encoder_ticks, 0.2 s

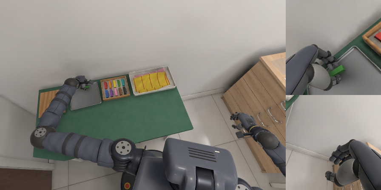R joints 86 91 -81 137 -114 54 -141, 442 -300 111, 17 4 -99, 95 25 17, 25, tips 15 27 125, 21 67 125, 4 67 125, -12 67 121, -28 69 109. L joints 65 101 -79 90 80 -42 24, 425 664 21, 0 0 -100, -89 -46 0, 18, tips 15 -30 124, 24 -63 126, 6 -63 125, -10 -40 66, -21 -39 59. Torso joints 525. Base. Camera 20 145 924, 46 11 -88, 30 -95 3
3027,3087,1121,3603,748,2662,446,25,15,27,125,21,67,125,4,67,125,-12,67,121,-28,69,109,2785,3194,1153,3072,2957,1571,2325,18,15,-30,124,24,-63,126,6,-63,125,-10,-40,66,-21,-39,59,525,0,0,2048

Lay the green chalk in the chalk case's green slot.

3027,3087,1121,3603,748,2662,446,25,15,26,124,21,67,125,4,67,125,-12,67,121,-28,69,109,2785,3194,1153,3072,2957,1571,2325,12,15,-35,124,24,-57,126,6,-59,125,-10,-40,66,-21,-39,60,525,0,0,2048
